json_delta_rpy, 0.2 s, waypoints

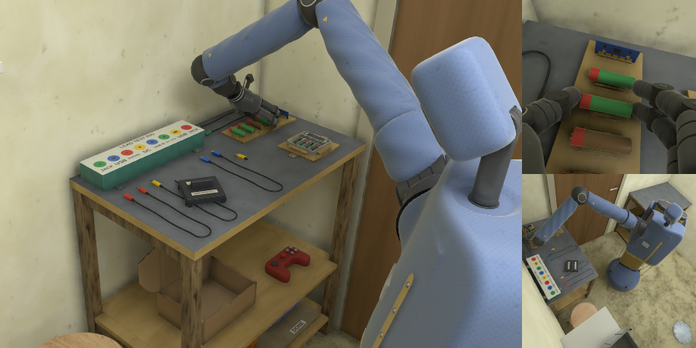R 550 -1025 34, -38 -66 -65, -91 40 13, 62, tips 0 -46 177, 15 37 178, -15 39 179. Base. Camera 257 765 858, 14 -86 -50, -98 -19 6

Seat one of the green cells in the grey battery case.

{"arm": {"position": {"x": 0.0, "y": -0.1, "z": -0.8}, "grip": 0.30, "thumb": {"thumb_x": 0.0, "thumb_y": 4.4, "thumb_z": -0.2}, "index": {"index_x": 0.0, "index_y": -3.6, "index_z": -0.5}, "middle": {"middle_x": 0.0, "middle_y": -4.5, "middle_z": -0.5}}, "base": {"forward": 0.0, "left": 0.2, "turn_left": 0.0}}
